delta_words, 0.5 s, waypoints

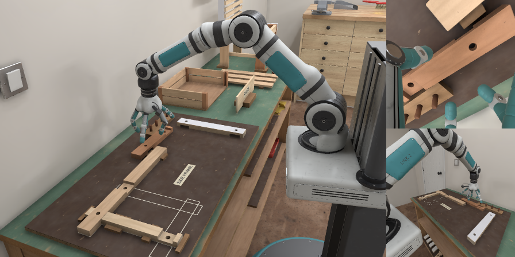R -195 653 1224, -5 100 2, -89 -6 45, 80, tips 0 -48 146, 112 -37 130, 28 39 146, -28 39 146, -113 -36 129. Base. Camera 743, -2 47 88, 100 3 0

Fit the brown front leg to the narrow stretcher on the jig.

R right 1 down 32 away 6 tipnear 1 tipright 3 open 1t500501500i501500499m499499500r500499500l500500501 B500500500
